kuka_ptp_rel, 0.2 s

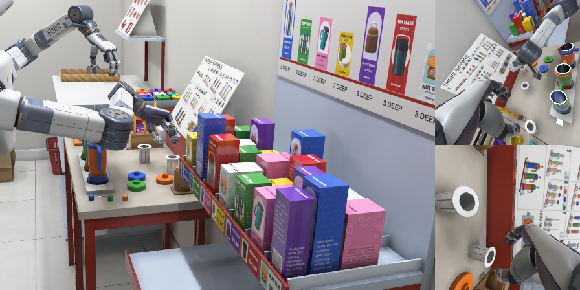R joints 76 2 -81 84 22 -93 26, 620 54 963, 37 -57 -73, 82 57 -4, 57, tips 15 11 124, 24 83 126, 6 82 126, -10 40 66, -22 39 59. L joints 100 80 -65 116 108 -83 1, 433 309 1163, 0 0 -100, -76 65 0, 58, tips 15 -10 125, 24 -83 125, 6 -83 126, -10 -40 66, -21 -39 60. Torso joints 670. Base. Camera 228 -1576 1471, 32 90 -29, 95 -32 5

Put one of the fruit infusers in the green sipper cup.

R: PTP_REL {A1 -1.37, A2 3.70, A3 4.71, A4 1.58, A5 5.66, A6 4.67, A7 -2.73}
R: GRIP(57.0)
L: PTP_REL {A1 0.03, A2 -0.03, A3 0.01, A4 0.06, A5 -0.01, A6 -0.02, A7 0.08}
L: GRIP(57.6)
